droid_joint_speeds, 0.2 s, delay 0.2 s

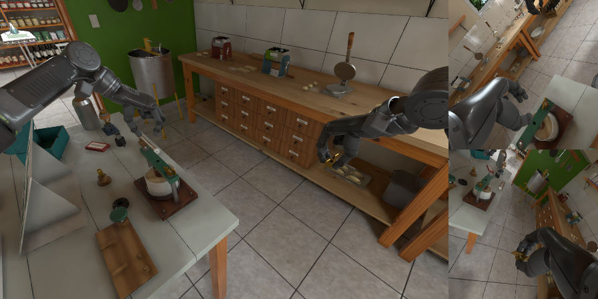R joints 65 71 -41 119 81 -82 22, 418 -299 346, 1 0 -100, 93 37 1, 14, tips 15 31 124, 24 58 125, 6 60 125, -10 43 56, -22 42 51. L joints 96 27 -82 49 118 -80 -57, 598 159 340, 0 0 -100, -20 98 0, 31, tips 15 -24 124, 23 -70 125, 6 -70 125, -10 -40 66, -22 -40 59. Torso joints 362. Base. Camera 76 -13 667, 78 -8 -62, -10 -99 0

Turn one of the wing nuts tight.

[-0.01, 0.02, 0.01, 0.01, 0.01, 0.01, 0.00, 1.00, 0.000, 0.000, 0.000, 0.000, 0.000, 0.000, 0.000, 0.000, 0.000, 0.000, 0.000, 0.000, 0.000, 0.000, 0.000, 0.00, 0.01, 0.00, 0.03, 0.00, 0.01, 0.02, 0.68, 0.000, 0.000, 0.000, 0.000, 0.000, 0.000, 0.000, 0.000, 0.000, 0.000, 0.000, 0.000, 0.000, 0.000, 0.000, 0.000, 0.122, 0.041, 0.52]
